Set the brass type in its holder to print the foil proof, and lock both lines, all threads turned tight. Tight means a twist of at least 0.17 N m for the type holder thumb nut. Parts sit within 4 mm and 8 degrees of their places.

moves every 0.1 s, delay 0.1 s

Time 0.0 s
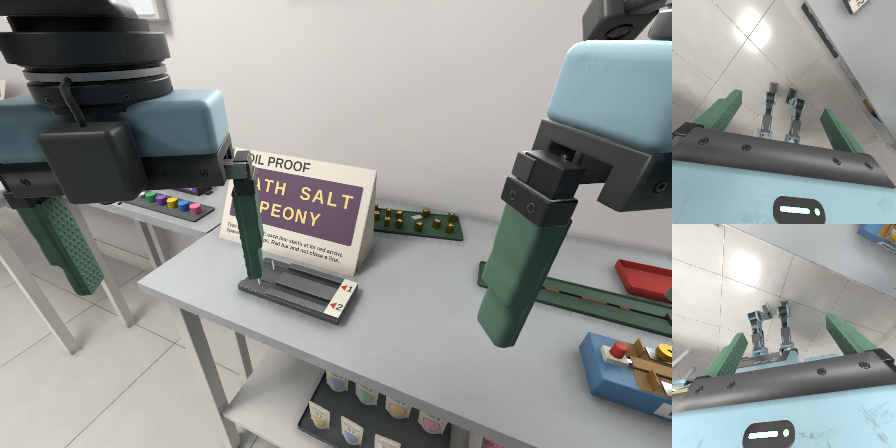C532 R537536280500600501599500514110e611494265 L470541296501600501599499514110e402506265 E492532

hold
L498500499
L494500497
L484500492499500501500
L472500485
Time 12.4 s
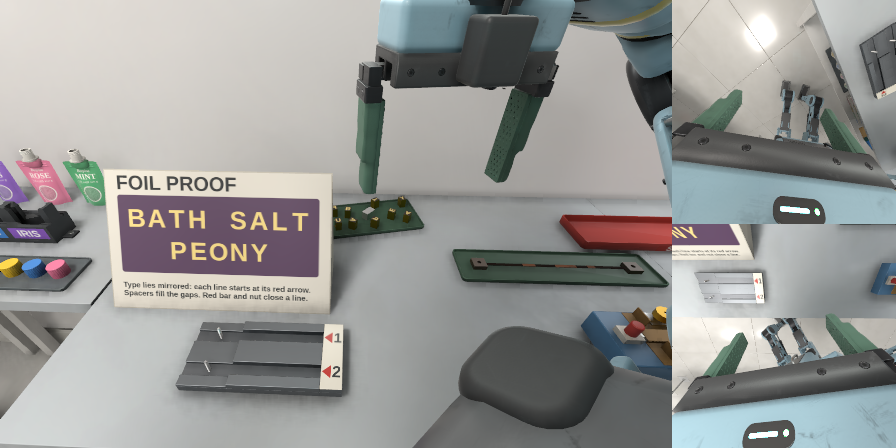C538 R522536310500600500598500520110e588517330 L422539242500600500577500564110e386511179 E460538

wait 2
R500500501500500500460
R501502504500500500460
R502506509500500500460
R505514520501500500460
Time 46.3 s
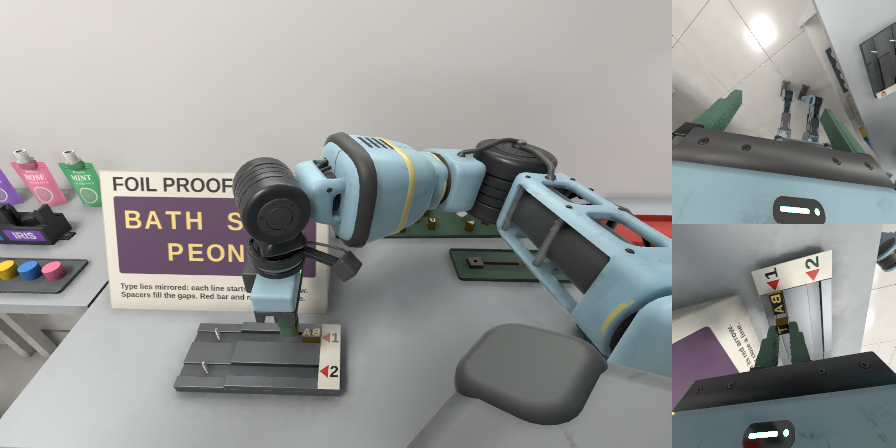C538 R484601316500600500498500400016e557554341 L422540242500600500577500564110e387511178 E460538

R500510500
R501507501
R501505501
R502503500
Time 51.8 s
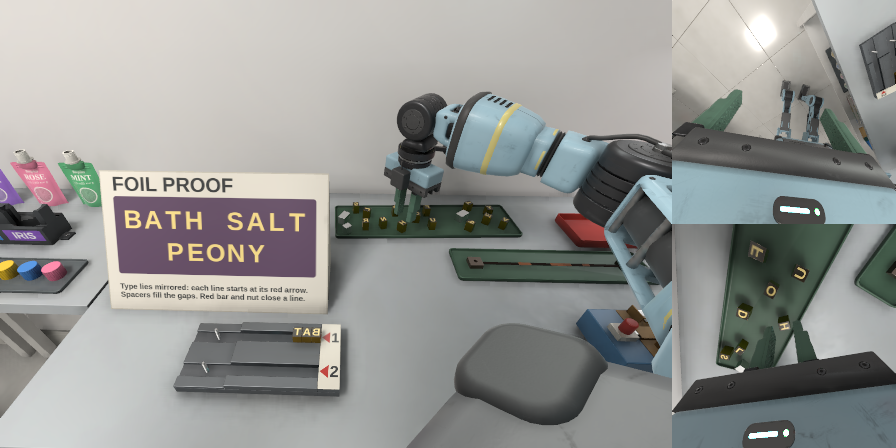C538 R538603388500600500560500420026e594551333 L422539242500600500577500564110e387511178 E460538

hold
hold
R500505501500498500500
R500511502500497500500
R500513501e500499500
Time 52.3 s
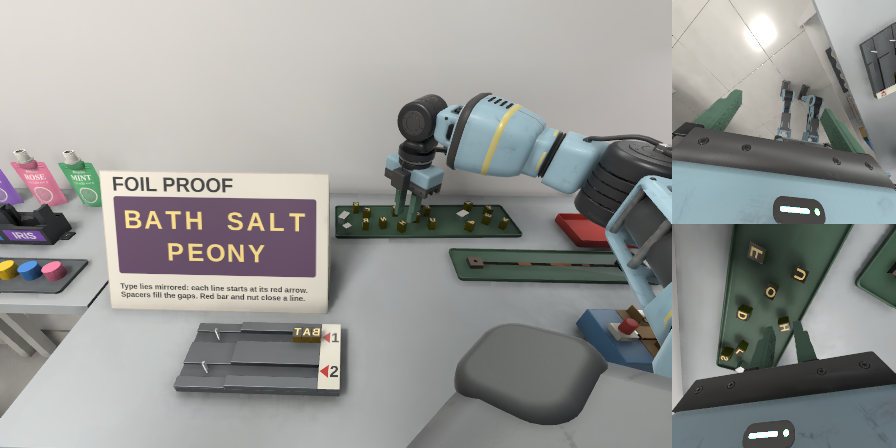C538 R538605388500600500561500421026e594552333 L422539242500600500577500564110e387511178 E460538

R500512500500499500500
R500508500
R500505500
R500502500
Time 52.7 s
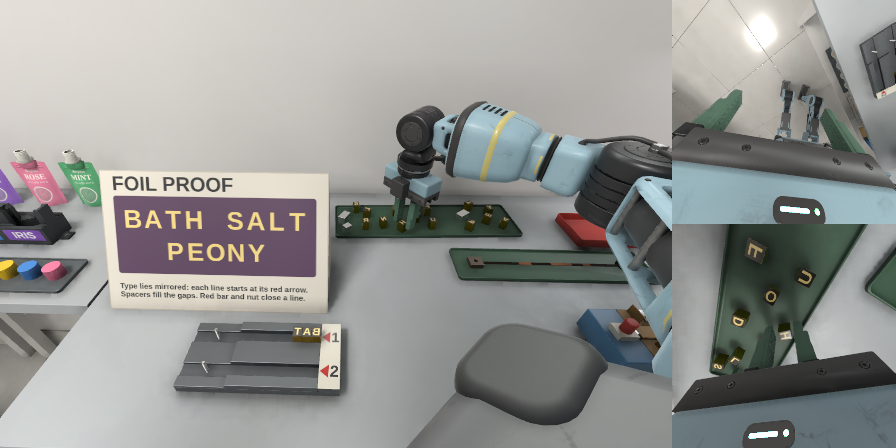C538 R538609388500600500562500422026e594552333 L422539242500600500577500564110e387511178 E460538

R500501500
R500501500500500500474
hold
hold
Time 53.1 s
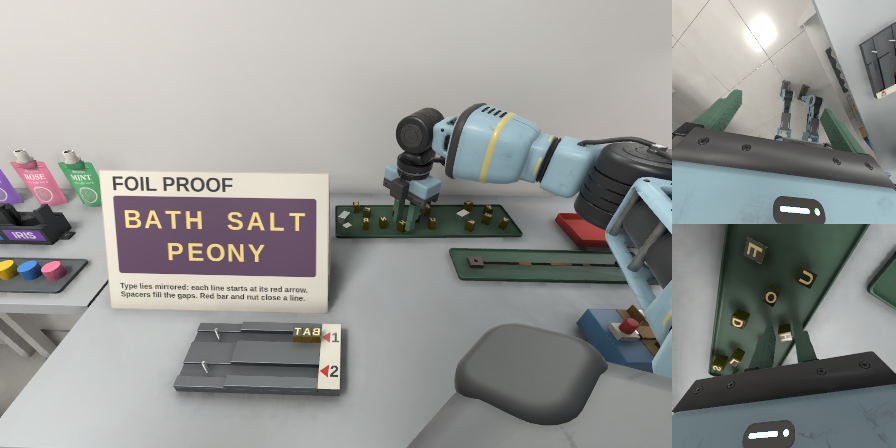C538 R538610388500600500562500422018e594552333 L422539242500600500577500564110e387511178 E460538

hold
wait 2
R500496500
R500492500
R500486500
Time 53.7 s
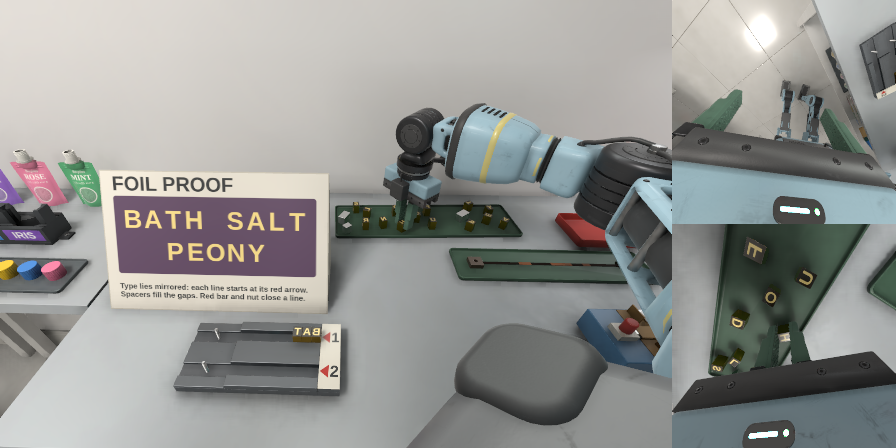C538 R538609388500600500562500422016e594551333 L422539242500600500577500564110e387511178 E460538

R500480498500498500500
R498474489500492500500
R495471477500484500500
R489470461500473500500
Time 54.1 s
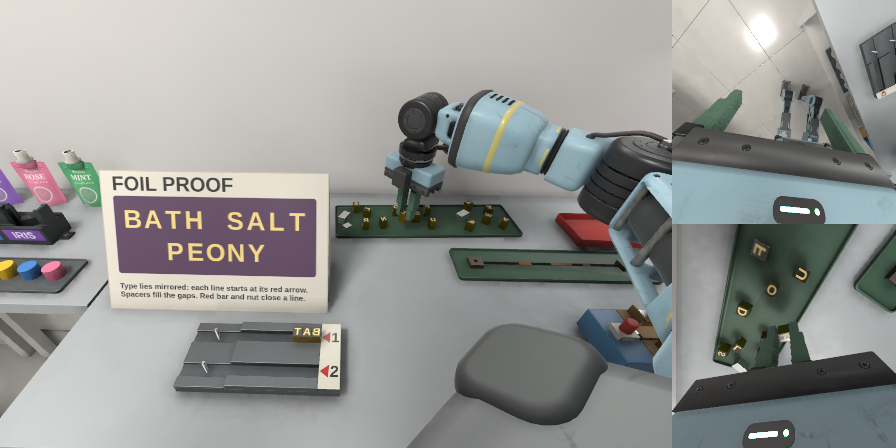C538 R538601386500600500566500425016e595550333 L422539242500600500577500564110e387511178 E460538

R484472450499463500500
R480478445499458500500
R476484445500456500500
R473489447500455500500e495494503
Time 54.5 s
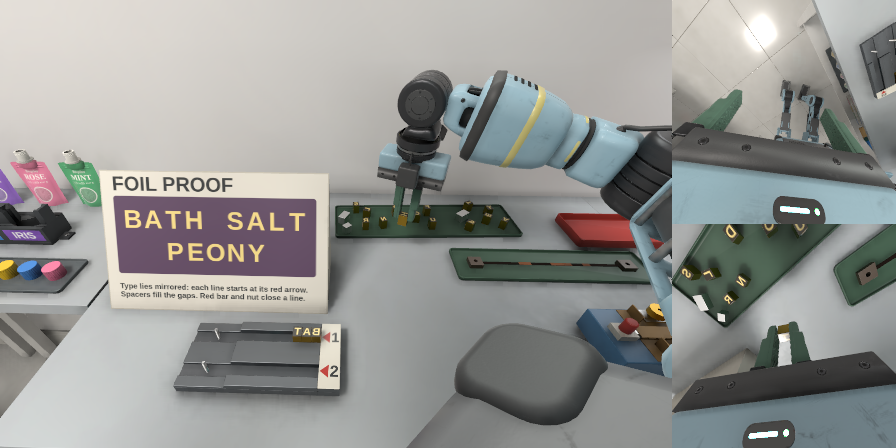C538 R532589366500600501594500466016e600547330 L422539242500600500577500564110e387511178 E460538

R469493450499456500500
R466497453499456500500
R463501455499455500500
R459505459499456500500
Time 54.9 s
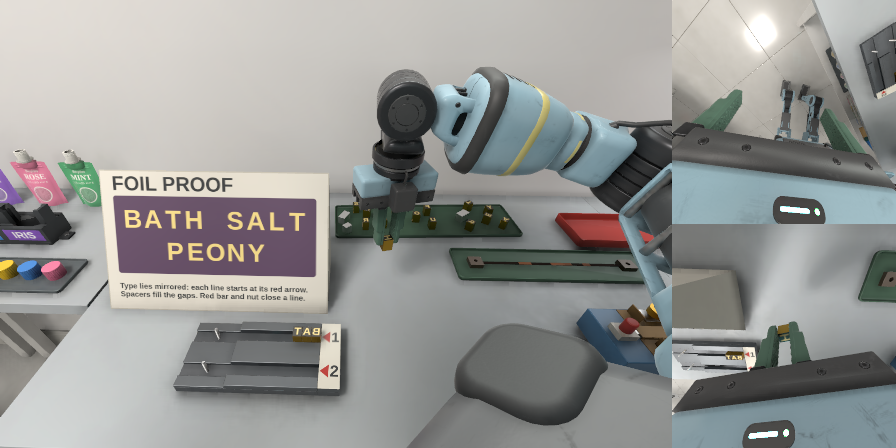C538 R517586342500600501592500540016e591546335 L422539242500600500577500564110e387511178 E460538

R456509461500456500500
R453515464500456500500e451505513
R451520467500457501500e449507510
R452523472500460501500e448511506
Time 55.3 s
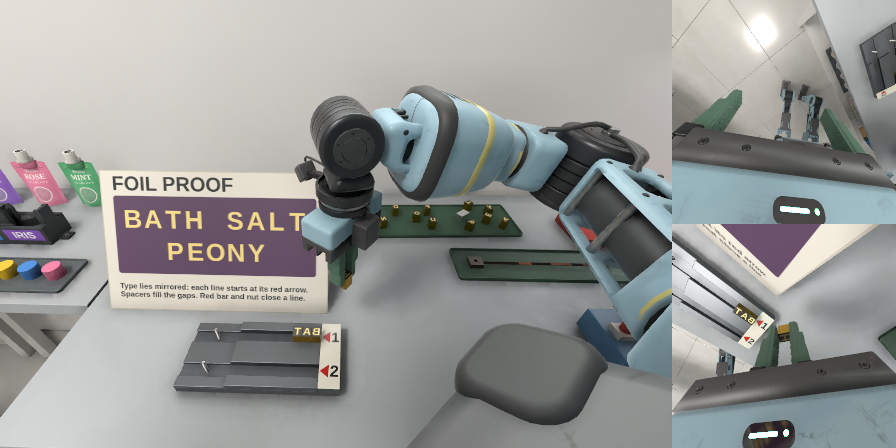C538 R498591326501600500547500588016e570549340 L422540242500600500577500564110e387511178 E460538

R457524477500465500500e451514502
R469518485500476501500e467508500
R483511492500488501500
R494504498500495501500
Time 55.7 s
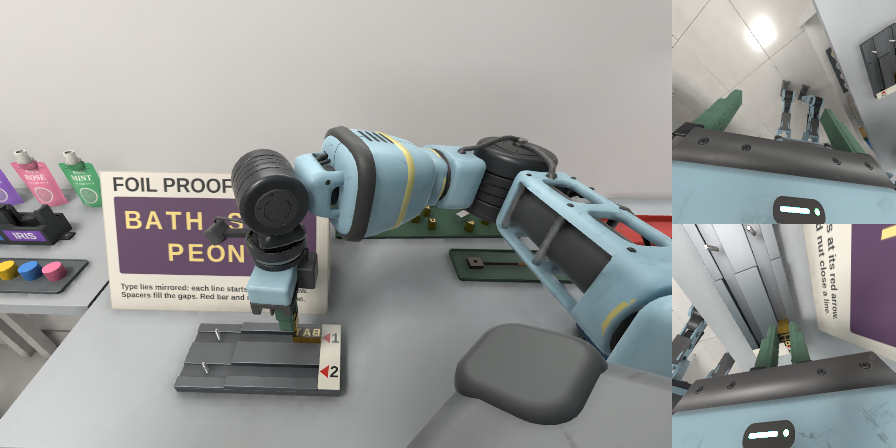C538 R483600317500600500506500600016e556553341 L422540242500600500577500564110e387511178 E460538

hold
hold
hold
R501503500
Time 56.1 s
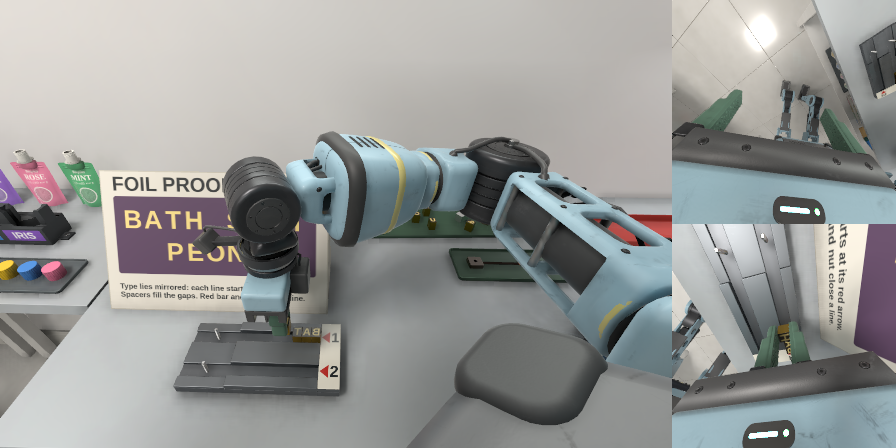C538 R481600316500600500501500600016e555553341 L422539242500600500577500564110e387511178 E460538

R501507501
R501509501
R501509501
R501508500
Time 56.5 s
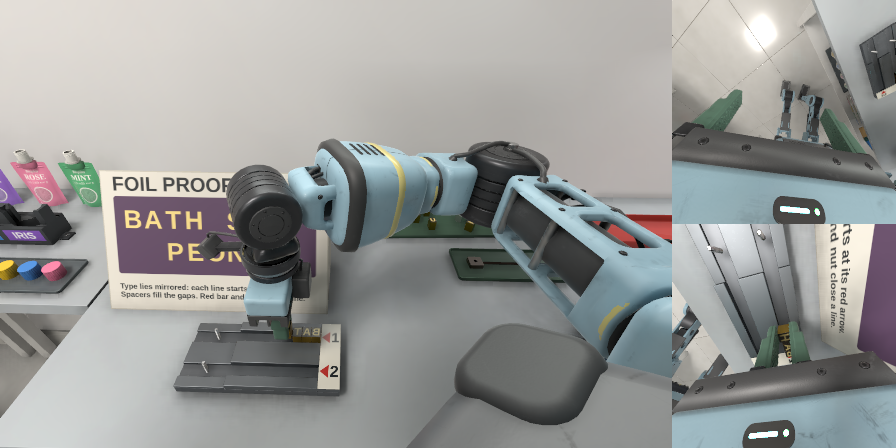C538 R481604317500600500501500600016e555555341 L422539242500600500577500564110e387511178 E460538

R501506500
R501505500
R501505500
R501504500
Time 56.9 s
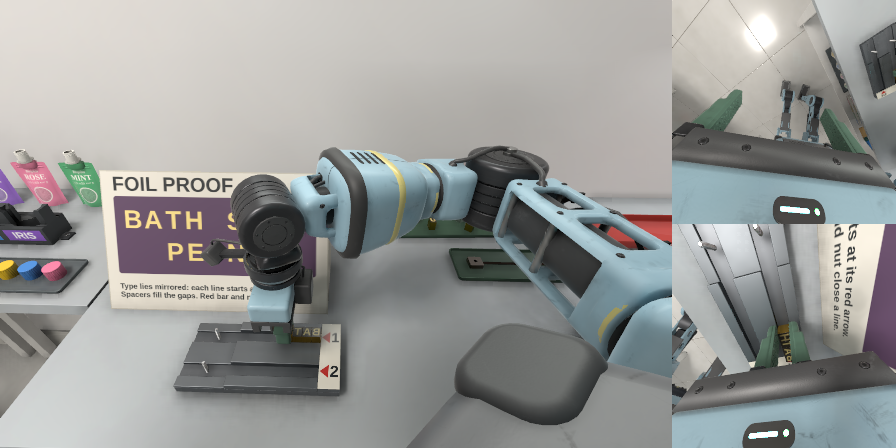C538 R482606317499600500501500600016e556556341 L422539242500600500577500564110e387511178 E460538

hold
hold
hold
R501500500500500499510
hold
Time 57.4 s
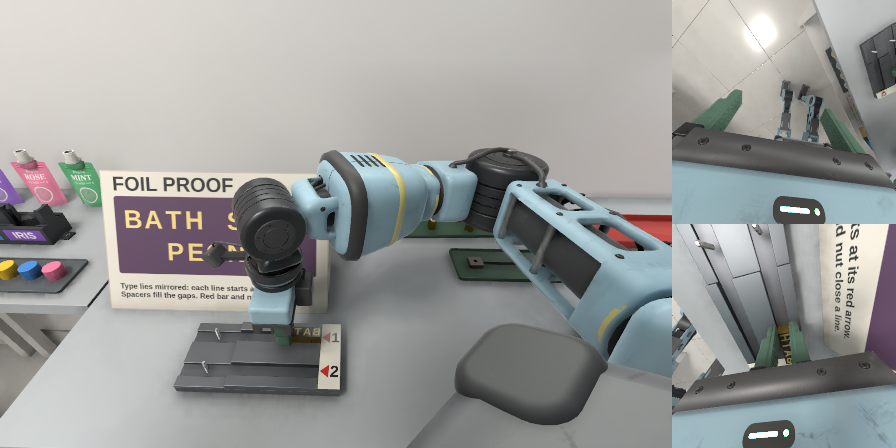C538 R482607317500600500501500600021e556556341 L422539242500600500577500564110e387511178 E460538

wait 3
R500500500
hold
hold
R500495500
R501489500
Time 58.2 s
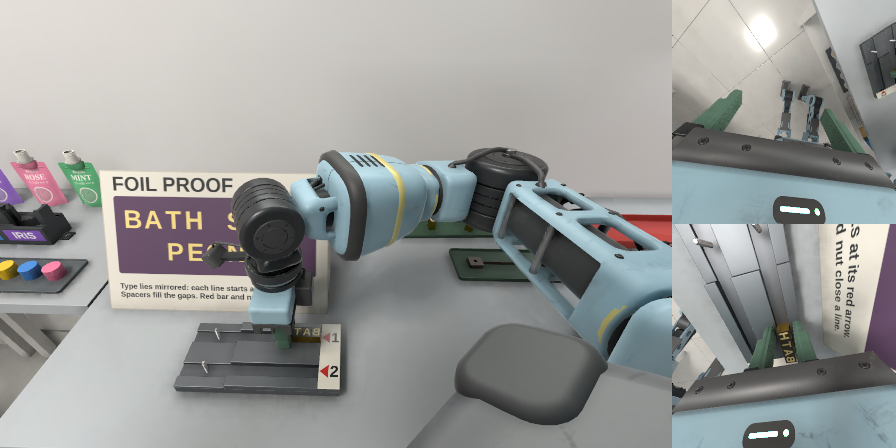C538 R482607317500600500501500600026e556556341 L422539242500600500577500564110e387511178 E460538

R507483501500501500500
R518480502500503500500
R539482504500506500500
R558487508500509500500
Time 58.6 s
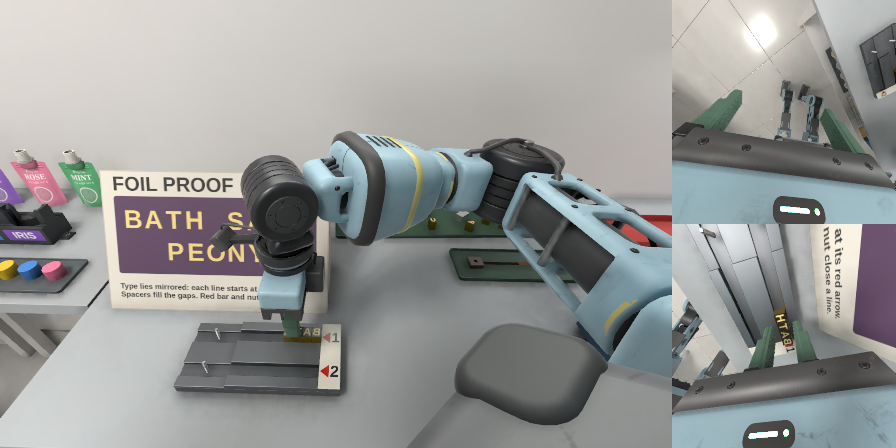C538 R488599317500600500504500600026e559553341 L422539242500600500577500564110e387511178 E460538

R567494513500512500500
R567498516500513500500e574491479
R559500519500513500500
R550500522499513500500
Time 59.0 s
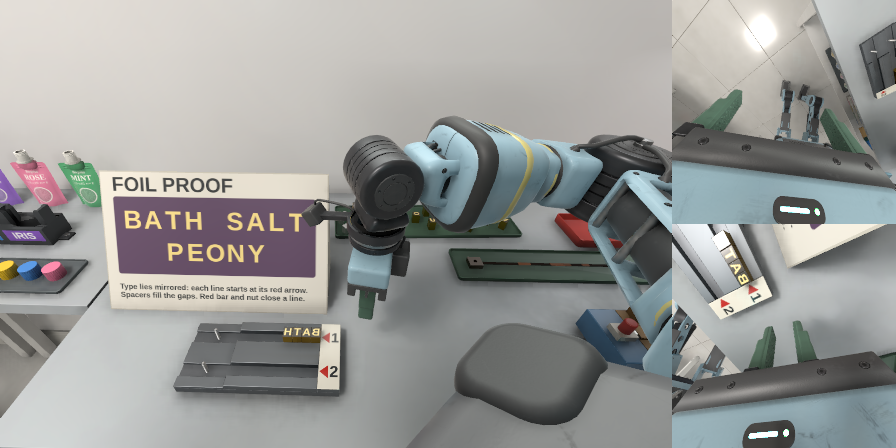C538 R518597325499600501524500597026e595550332 L422540242500600500577500564110e386511178 E460538

R541501526499513499500
R533500529500513499500
R523500532500513500500
R514500535500513500500
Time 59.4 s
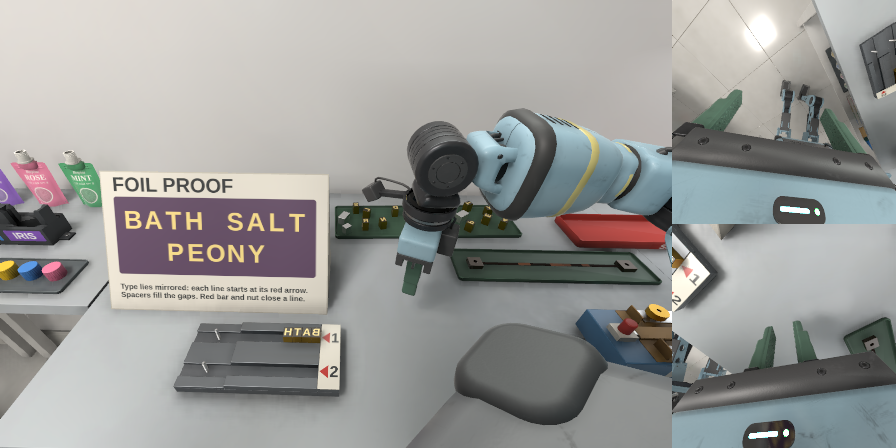C538 R532597335500600500541500591026e608548325 L422540242500600500577500564110e386511178 E460538

R504500538501513500500
R495500541501513499500
R485501544500513499500
R477502547500513500500e466504521
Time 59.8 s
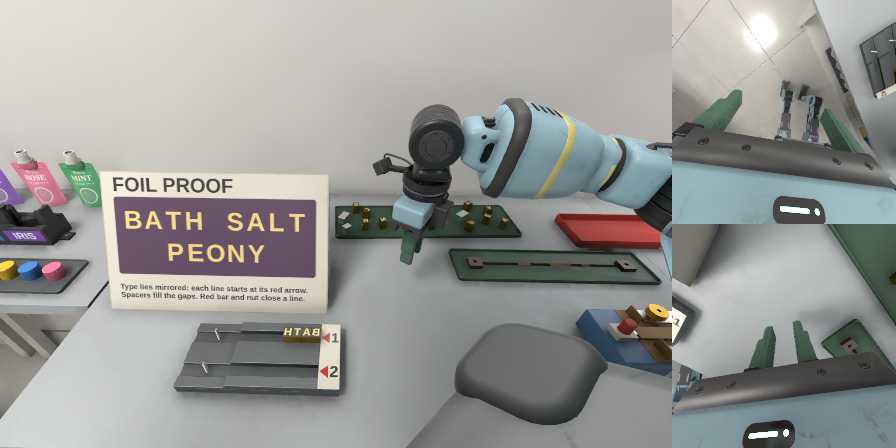C538 R531597355500600500560500580026e604549328 L422540242500600500577500564110e386511178 E460538

R468505550501513500500e458502523
R460508552501513500500
R456510551501512500500
R456511546501510500500
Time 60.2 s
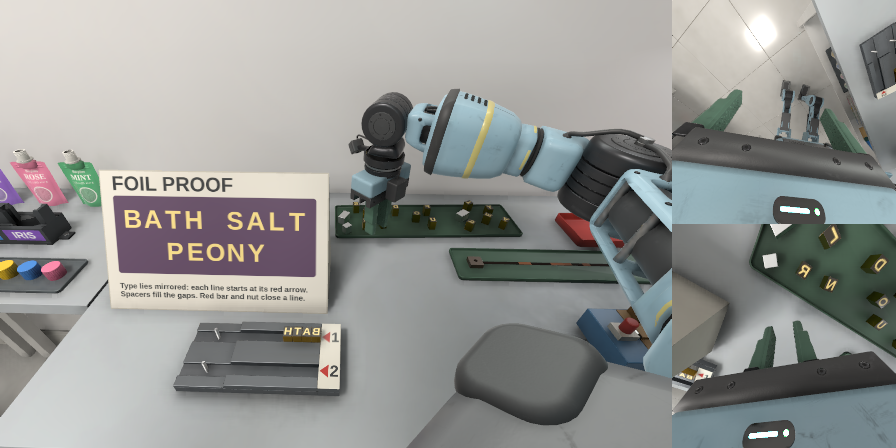C538 R516600377500600499574501567026e582551338 L422539242500600500577500564110e387511178 E460538

R466509533501507500500
R479506518501504500500
R491503508
hold
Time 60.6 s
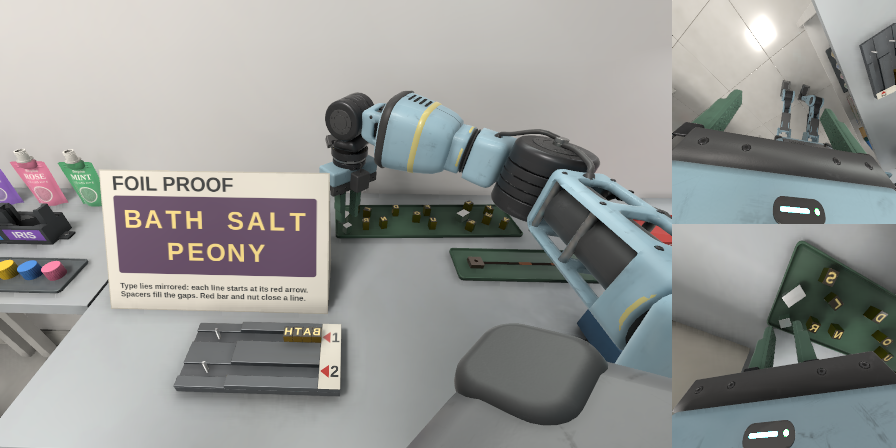C538 R505603386500600499579500561026e568552340 L422539242500600500577500564110e387511178 E460538

hold
hold
R500506501500499500500
R501511502500498500500
R501513501500498500500
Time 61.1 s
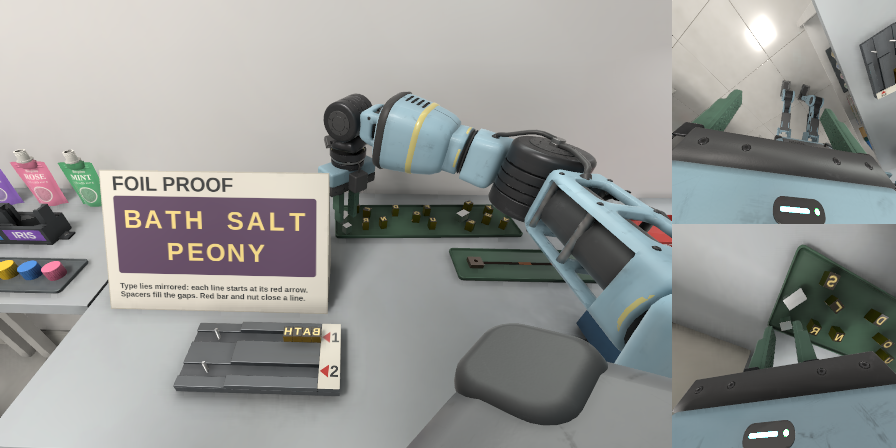C538 R505605387500600500578500562026e568553340 L422539242500600500577500564110e387511178 E460538

R500512500
R500509500
R500505500
R500502500
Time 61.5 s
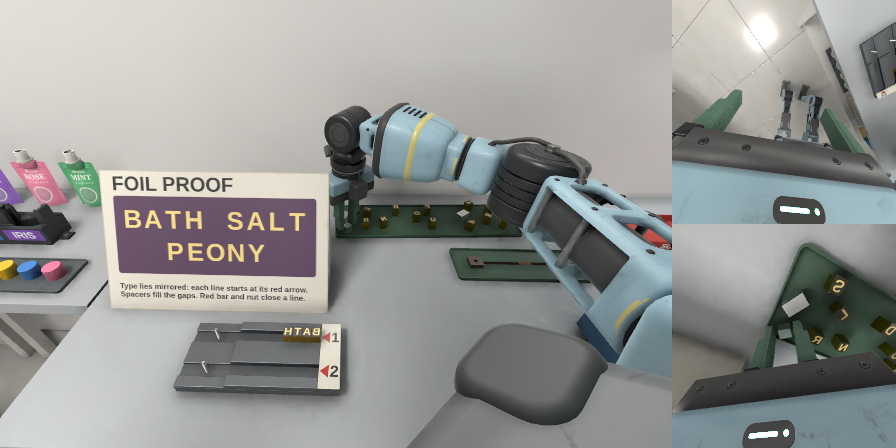C538 R506609387500600500577500563026e568555340 L422539242500600500577500564110e387511178 E460538

hold
R500500500500500500474
hold
hold
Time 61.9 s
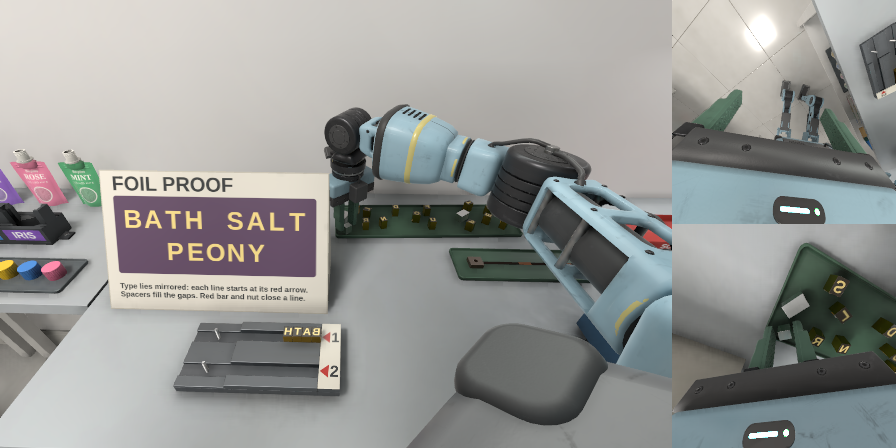C538 R506609387500600500577500563017e568555340 L422539242500600500577500564110e387511178 E460538

hold
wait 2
R500497500e499495501
R500492500
R504484498
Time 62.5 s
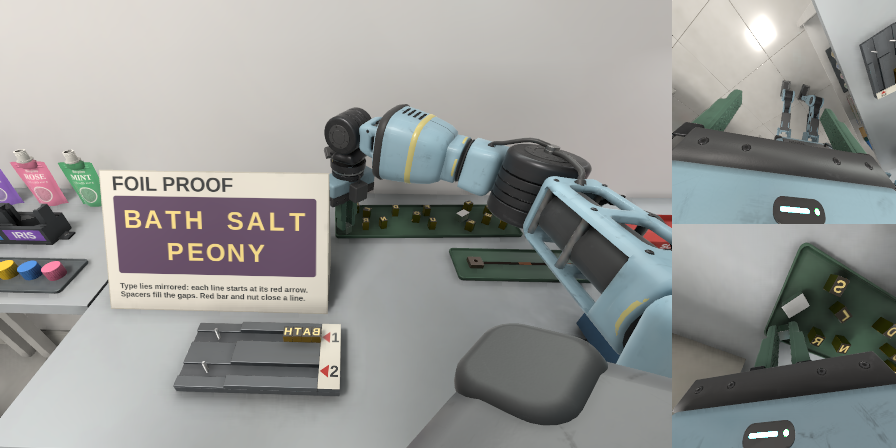C538 R506609387500600500577500563016e568554340 L422539242500600500577500564110e387511178 E460538

R511479493
R531472481500498500500
R551466469500496500500
R558466457499494500500
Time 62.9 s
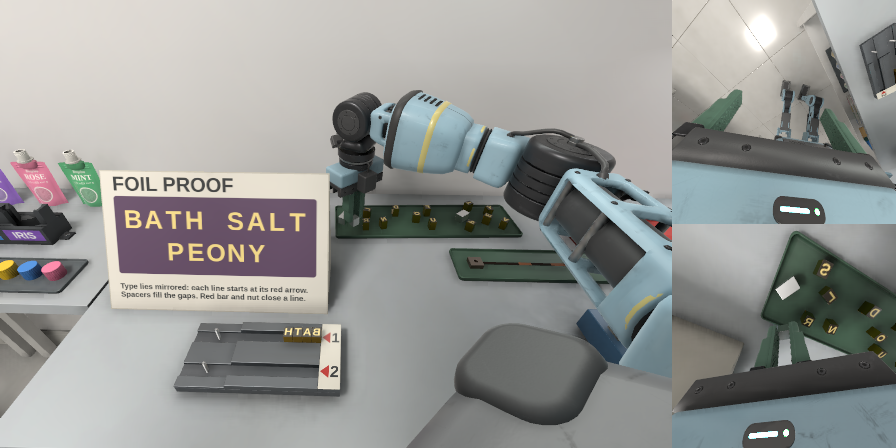C538 R515598381500600501576500565016e584550337 L422540242500600500577500564110e387511178 E460538

R556470446499491500500
R542478445499489500500
R524487450499488500500
R506494457499487499500
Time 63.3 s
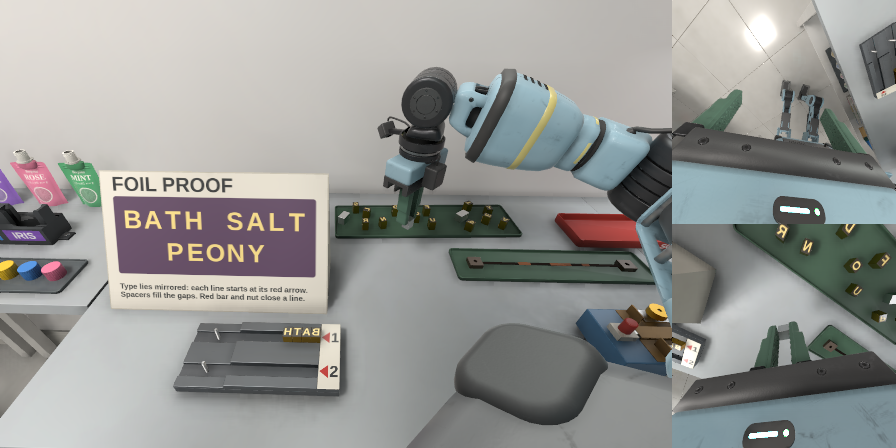C538 R536587360499600501567500574016e606547326 L422539242500600500577500564110e386511178 E460538

R492498462499487499500
R481502466499487500500e494497505
R473504470499488500500
R467505473499488500500
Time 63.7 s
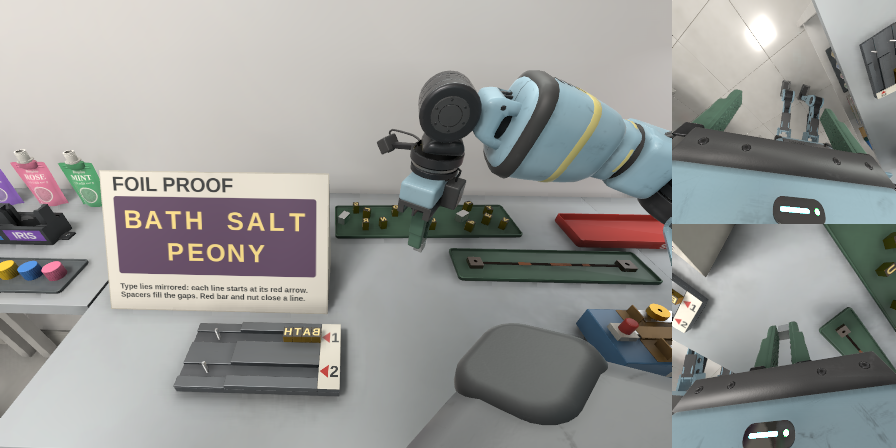C538 R532587344500600501551499586016e605546327 L422539242500600500577500564110e387511178 E460538

R461507476499487500500
R457508478500487500500
R453509479500488500500e455503520
R451510480500488500500
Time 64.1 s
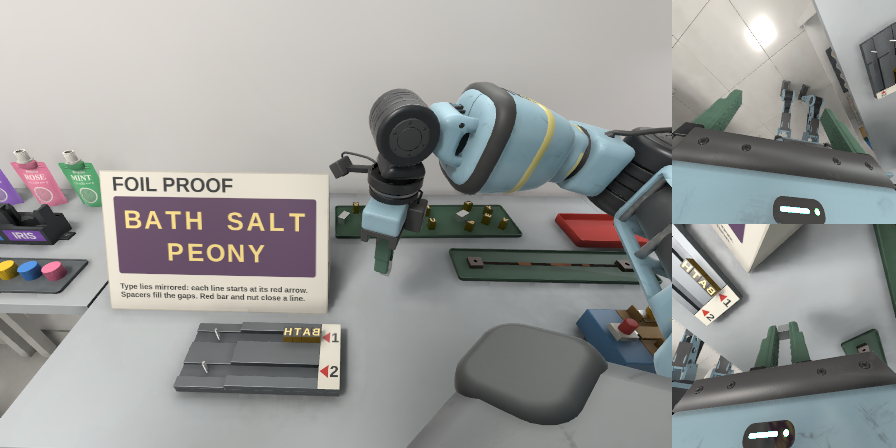C538 R514590333500600500534500594016e588548336 L422539242500600500577500564110e387511178 E460538

R449511481500488501500
R449513481500488501500
R450514481500488500500
R455514481500488500500
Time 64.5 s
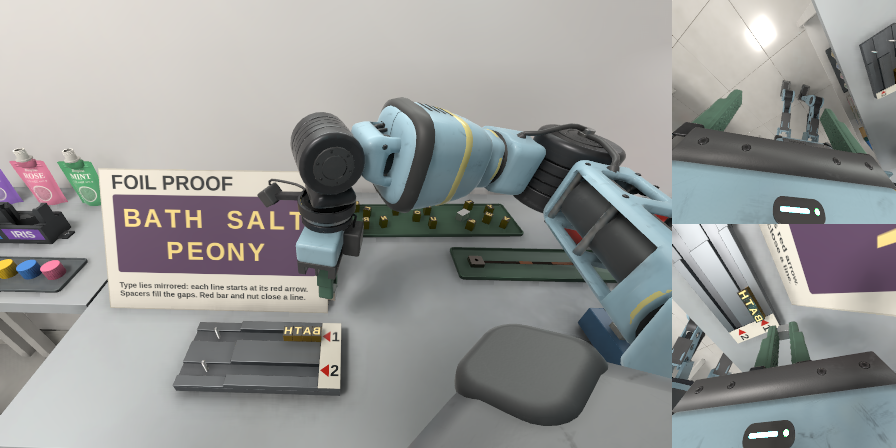C538 R495593326500600500519500598016e570549340 L422538242500600500577500564110e387511178 E460538

R462514481500489501500
R473510485500492501500e472502498
R486506491
R495503496500498500500
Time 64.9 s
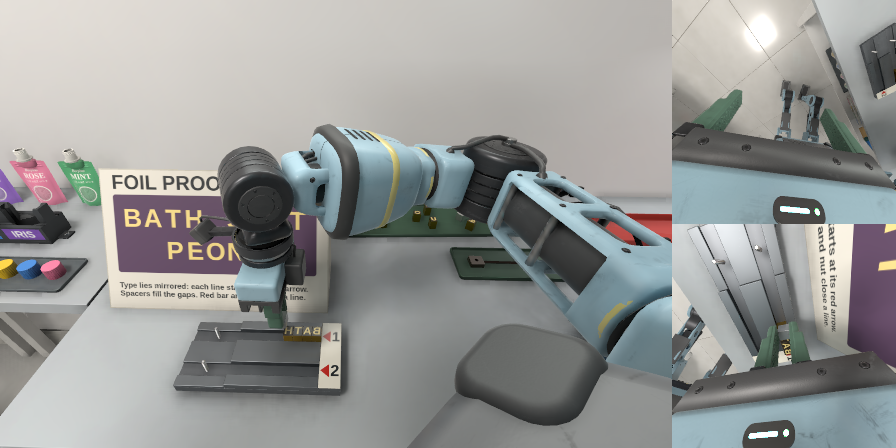C538 R479599318500600500503500600016e552553341 L422539242500600500577500564110e387511178 E460538

R500502498500499500500
hold
hold
hold
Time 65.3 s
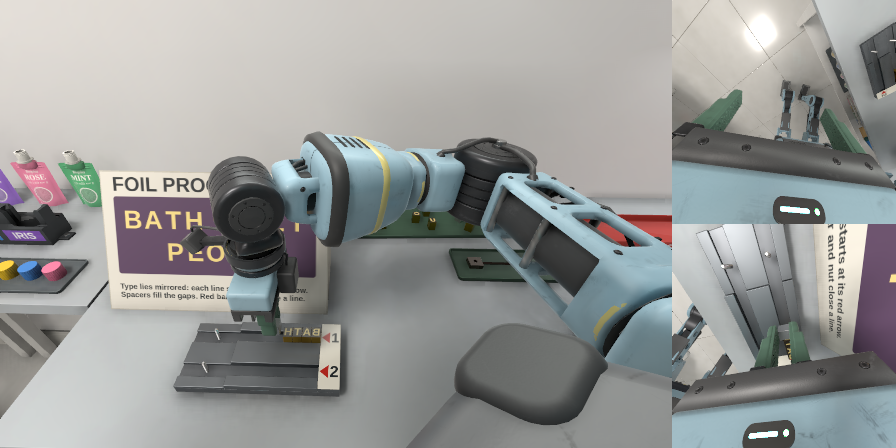C538 R477600317500600500501500600016e551553341 L422540242500600500577500564110e387511178 E460538

R501499500
R503499500
R503503500
R501509500
R500511500
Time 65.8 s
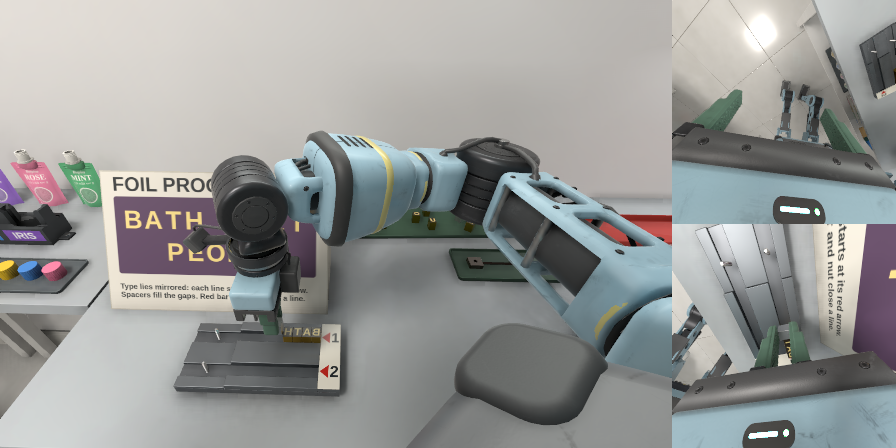C538 R478601317500600500501500600016e552554341 L422540242500600500577500564110e386511178 E460538

R500510501
R501507501
R502506501
R502506500
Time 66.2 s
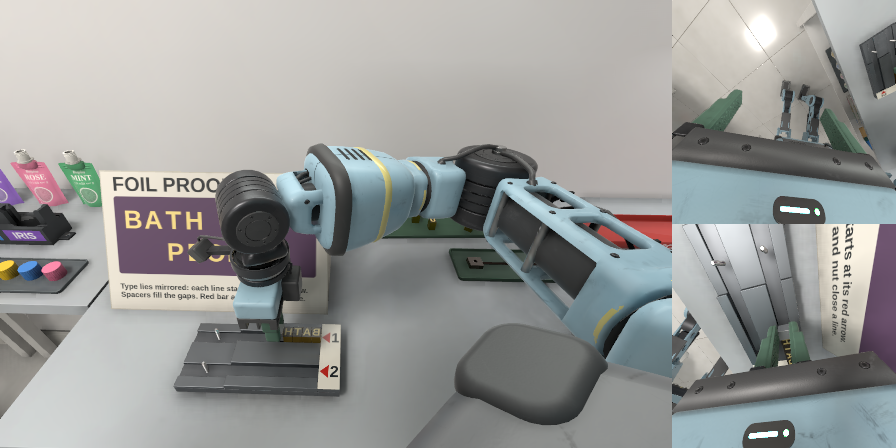C538 R478605317500600500501500600016e552556340 L422540242500600500577500564110e387511178 E460538

R502506500
R502504500
hold
hold
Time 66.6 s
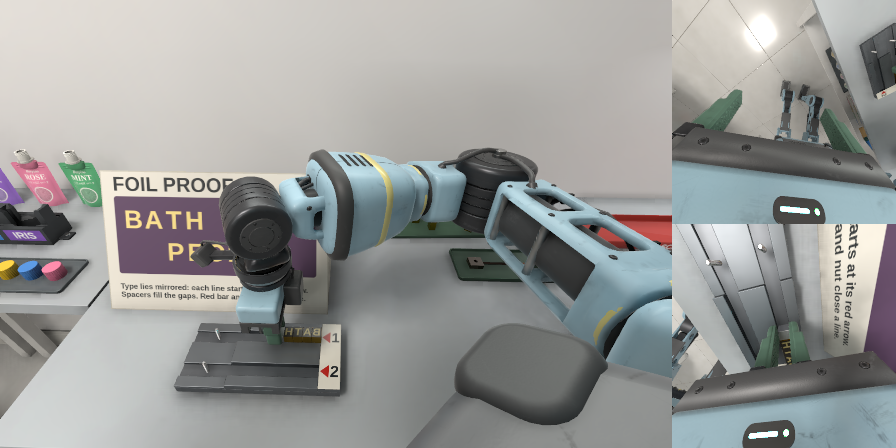C538 R478607317499600500501500600016e553557340 L422540242500600500577500564110e387511178 E460538

R502501500500500499510
hold
hold
hold
